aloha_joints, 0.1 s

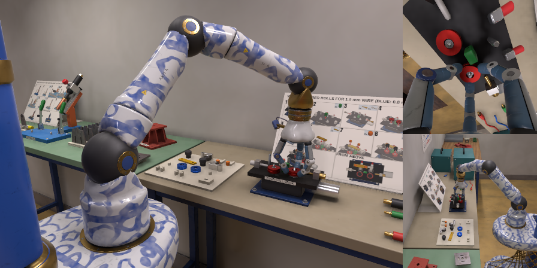R joints 4 38 -44 90 29 64 6, 479 -274 75, 0 2 -100, 49 -87 -1, 30, tips 0 -23 146, 20 12 146, -20 11 146. Torso joints 502. Base. Camera -300 -450 389, 82 52 -26, 53 -85 -2
[0.068, 0.671, -0.762, 1.563, 0.509, 1.124, 0.102, 0.21, 0.000, -0.023, 0.146, 0.020, 0.012, 0.146, -0.020, 0.011, 0.146, 0.502, 0.000, 0.000, 0.000]

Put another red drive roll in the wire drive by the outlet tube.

[0.071, 0.677, -0.757, 1.570, 0.514, 1.111, 0.098, 0.11, 0.000, -0.008, 0.139, 0.002, 0.002, 0.136, 0.000, -0.001, 0.135, 0.502, 0.000, 0.000, 0.000]
